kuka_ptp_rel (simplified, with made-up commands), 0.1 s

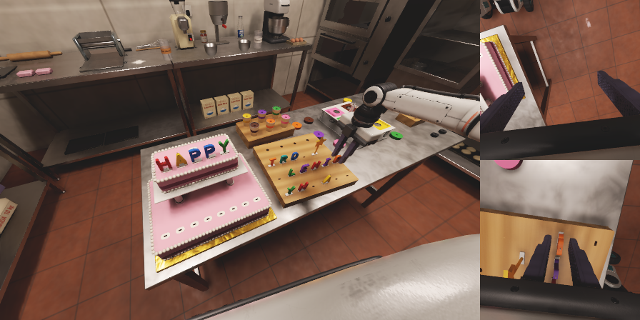R joints 83 68 -96 71 92 -78 -90, 478 -522 72, 0 0 -100, -100 -6 0, 30. L joints 118 73 -92 101 103 -113 30, 392 411 320, 0 1 -100, 0 100 1, 128. Torso joints 386. Base. Head -15 48. Camera 146 -20 553, 65 -17 -74, -26 -97 0

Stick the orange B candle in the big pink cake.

R: GRIP(7.4)
